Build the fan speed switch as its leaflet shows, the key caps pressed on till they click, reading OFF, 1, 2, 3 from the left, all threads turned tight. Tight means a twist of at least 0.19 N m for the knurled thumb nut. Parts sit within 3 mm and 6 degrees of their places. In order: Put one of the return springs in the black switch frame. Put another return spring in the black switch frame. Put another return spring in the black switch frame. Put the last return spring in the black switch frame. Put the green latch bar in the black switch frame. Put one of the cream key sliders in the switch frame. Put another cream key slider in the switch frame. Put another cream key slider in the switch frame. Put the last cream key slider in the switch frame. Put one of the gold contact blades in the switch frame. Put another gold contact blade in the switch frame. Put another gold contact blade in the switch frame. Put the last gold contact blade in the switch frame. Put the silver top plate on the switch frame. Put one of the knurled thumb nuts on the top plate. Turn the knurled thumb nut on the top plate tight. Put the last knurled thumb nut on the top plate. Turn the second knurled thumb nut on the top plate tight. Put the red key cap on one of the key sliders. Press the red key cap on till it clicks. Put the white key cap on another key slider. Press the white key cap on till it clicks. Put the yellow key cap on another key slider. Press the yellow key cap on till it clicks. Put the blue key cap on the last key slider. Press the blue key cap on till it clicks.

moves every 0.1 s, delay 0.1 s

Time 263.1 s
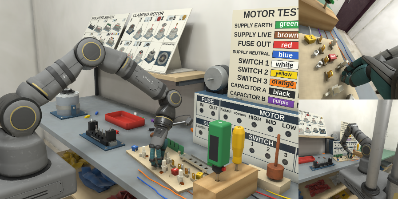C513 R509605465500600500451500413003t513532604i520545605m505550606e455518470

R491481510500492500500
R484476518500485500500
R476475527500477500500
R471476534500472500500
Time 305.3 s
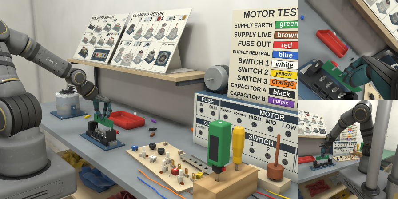C513 R454587534503600505580495559000t512533604i520543605m505545605e385503467

hold
R500500500500505496500
R499501500501510493500
R498500500501509493500
hold
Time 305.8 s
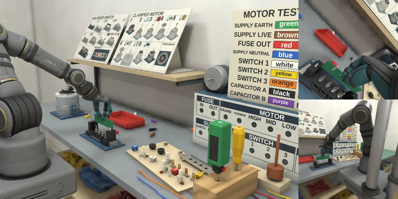C513 R454587534506600505583492556000t512533604i520543605m505545605e381506468

hold
R501500500500501499500
R501500500
hold
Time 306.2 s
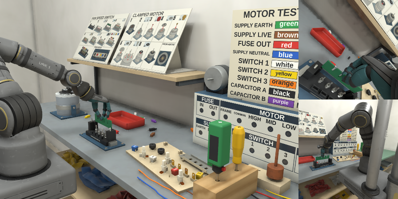C513 R454587534510599506585489552000t512533604i520543605m505545605e375510469

hold
R501501500
R501503500
R501504500m500495497
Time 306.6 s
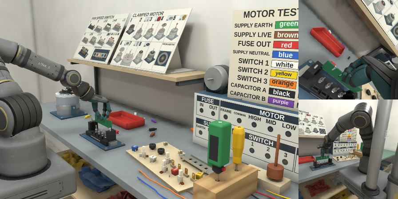C513 R454588534510599505585488552000t512533604i520543605m505545605e375510469

R501504500
hold
R501502500
hold
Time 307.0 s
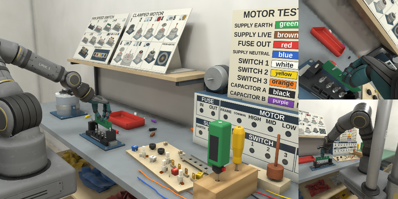C513 R454589534510599505585488552000t512533604i520543605m506545605e375511470

hold
hold
R501504499
R501509499
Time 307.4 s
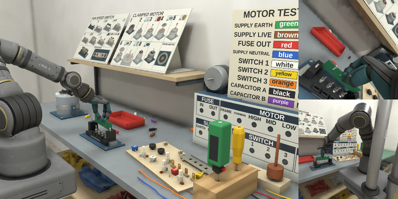C513 R454589534510599505585488552000t512533604i520543605m506545605e375511470

R501515499t503511496i498494497
R501519500
R500520501
R501519500
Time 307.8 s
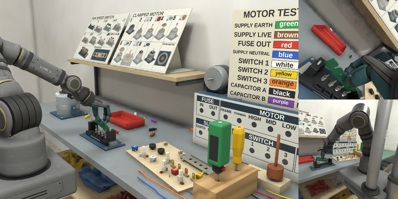C513 R454593534510599505585488552000t512533604i519543605m506545605e377511471

hold
R501509499
hold
hold
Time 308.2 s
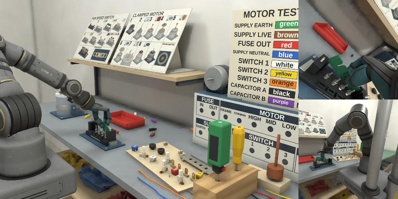C513 R454596534510599506585488552000t512533604i519543605m506545604e378511473

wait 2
R501501500t502505499i500497499m499497499
R501499500t500499500i500499500m500499500
Ri500501500m500501500
Rt500499500i500502500m500502500
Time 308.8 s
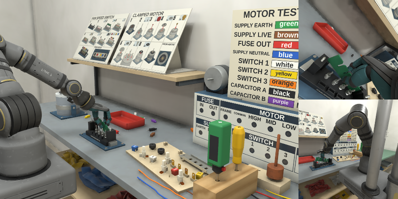C513 R454597534510599506585488552000t512532604i519543605m506545605e378511473

Rt500499500i500503500m500503500
Rt500498500m500503500
hold
Ri500504500m500503500
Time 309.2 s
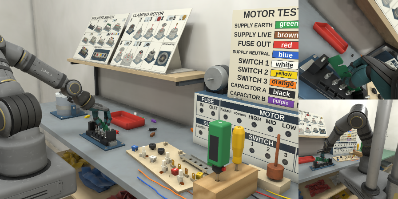C513 R454596534510599505585488552004t512530604i519546605m506548605e378511473

Rt501499500
Ri501504500
Rt501499500
R502499499502500502500
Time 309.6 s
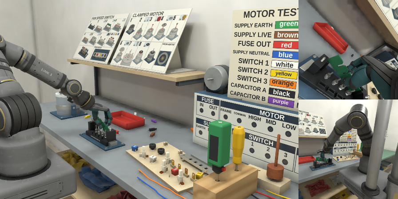C513 R454596534510599505585488552009t512529604i519550605m506551605e378511473

R502497498505500504500
R503496497508500506500m499500500
R503496497509500508500
R503496498510500508500
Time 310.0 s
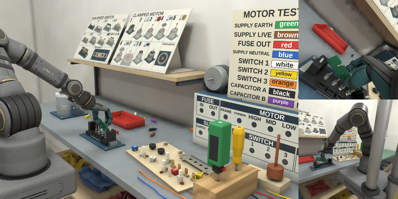C513 R454596534507599509585489551010t513528604i520551605m506551605e382507472

R503495497510500509500
R503495497510500509500
R502495497510500509500
R502495498510500508500
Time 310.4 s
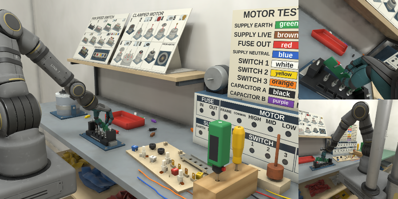C513 R454595534498598520586492550010t513528604i520551605m505551605e396498466

R502494498509500507500
R502494499507500505500
R501495500
hold
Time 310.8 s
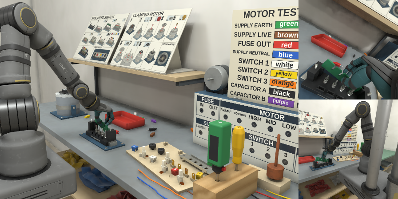C513 R454594533490595529587494549010t513528604i520551605m505551605e409493460

hold
hold
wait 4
Rt500503500i500496500m500496500
hold
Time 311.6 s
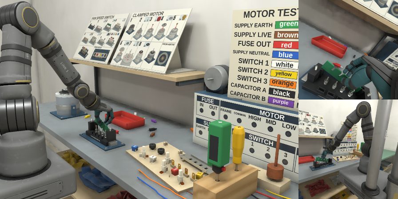C513 R454593534489595531587494549010t513528604i520551605m505551605e410493459

Ri500495500m500496500
Rt500503500i500495500m500496500
Ri500495500m500496500
Rt500500501m500499500
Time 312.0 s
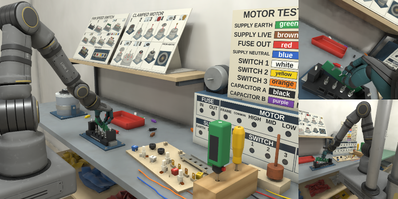C513 R454593534489595530587494549002t513531604i520546605m505547605e410493459

Rt500503499i499499499m500499499
Rt501509496i499497498m500496497
Rt501513495i498496498m500495497
Rt501511496
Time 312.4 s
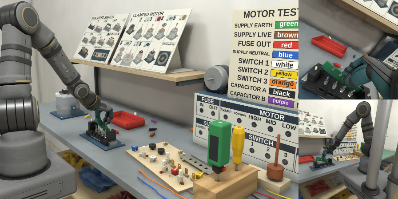C513 R454593534489595530587494549000t513532604i520544605m505546605e410493459

Ri499495498m499494497
R501498500500500499500
R501498500499500499500
R501497500498500498500
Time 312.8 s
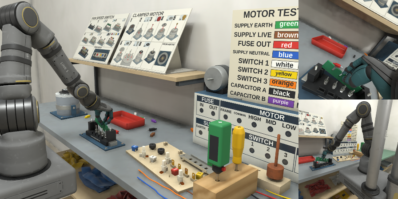C513 R454593534489595530587494549000t513533603i520543605m505545605e410493459

R501498500497500498500
R500497500496500497500
R500497499495500496500
R501496499495500496500
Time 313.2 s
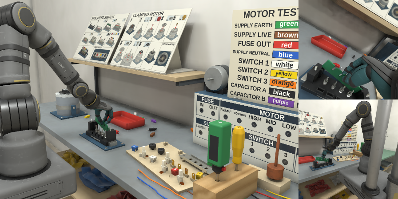C513 R454592534492596528587493550000t513533604i520543605m505545605e407493460

R501495500494500495500
R501494500494500495500
R500493501494500495500e456519512
R500493501494500495500e458521511
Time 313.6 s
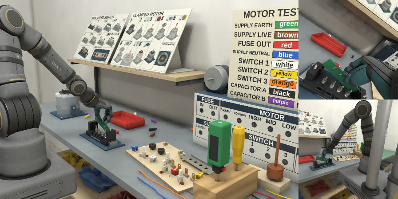C513 R455591533496598521586492550000t513533604i520543605m505545605e396496463

R500493502495500495500e462522510
R500494502495500495500
R500495501495500496500
R500496501496500496500
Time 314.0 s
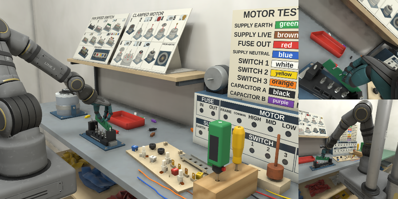C513 R454589534502599516586491551000t513533604i520543605m505545605e384503466

R500496500497500497500
R500498500498500498500
R501498500498500499500
hold
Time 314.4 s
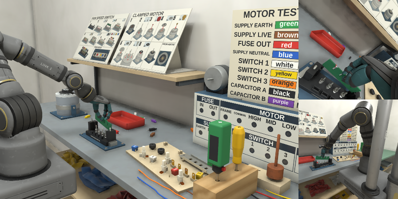C513 R454588534505599512585489551000t513533604i520543605m505545605e379507468

hold
hold
hold
hold
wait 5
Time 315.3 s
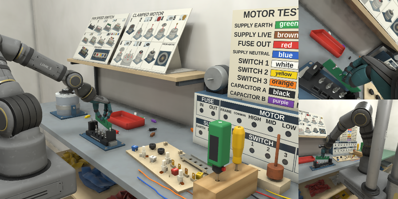C513 R454588534506599511585490551000t513533604i520543605m505545604e378508468

R501501500499500499500
R501501500498500499500
R501502500497499498500
R501502499496499498500
R501502499496499498500
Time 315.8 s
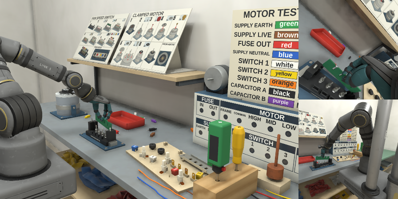C513 R454588534507599508585490552000t513533604i520543605m505545604e377509469

R501501500496499498500
R501501500
hold
hold
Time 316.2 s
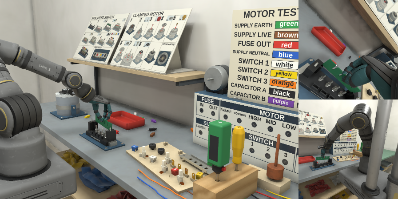C513 R454589534509599504584490553000t513533604i520543605m505545604e375512470

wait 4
R500500499500499500500
R500500499499499499500
R500501500
R500501500498499498500
